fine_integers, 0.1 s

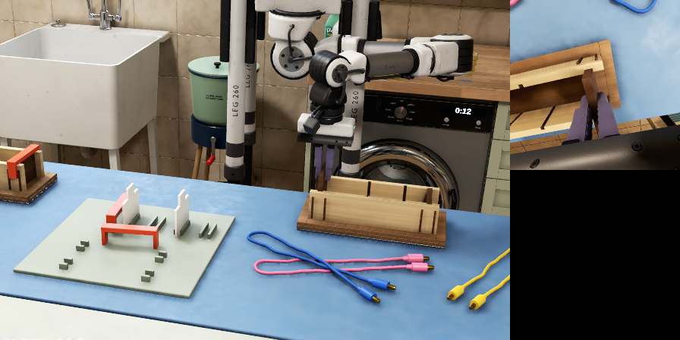R 553 81 108, 0 0 -100, -13 -99 0, 9. Base. Camera 1984 64 721, -92 -8 -39, -10 99 2
55317,8073,10764,-31326,2036,-23,890,0,0,0

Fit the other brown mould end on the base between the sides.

55314,8072,10164,-31317,2048,-57,0,-13,22,0
